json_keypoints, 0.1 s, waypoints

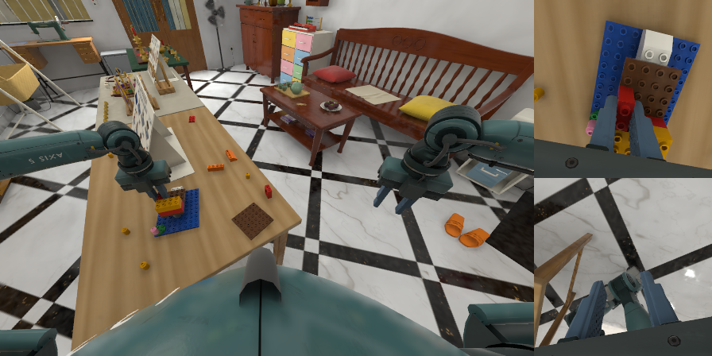R 358 -307 145, -1 0 -100, -45 -89 0, 39. L 447 306 81, 0 -1 -100, 24 -97 1, 15. Base. Head -1 46. Camera 110 -2 506, 69 -2 -72, -3 -100 0
{"right": {"points": [358.4, -307.2, 265.2, 370.9, -281.2, 145.1, 344.7, -333.5, 145.3]}, "left": {"points": [446.3, 307.2, 200.9, 450.6, 289.7, 81.0, 442.4, 323.3, 80.8]}, "base": [0.0, 0.0, 0.000], "head": [-0.026, 0.804]}

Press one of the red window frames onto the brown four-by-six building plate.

{"right": {"points": [359.3, -307.6, 264.5, 371.6, -280.3, 144.6, 345.3, -332.6, 144.3]}, "left": {"points": [447.6, 306.6, 198.9, 449.4, 296.9, 78.9, 444.7, 316.3, 78.9]}, "base": [0.1, 0.0, 0.000]}
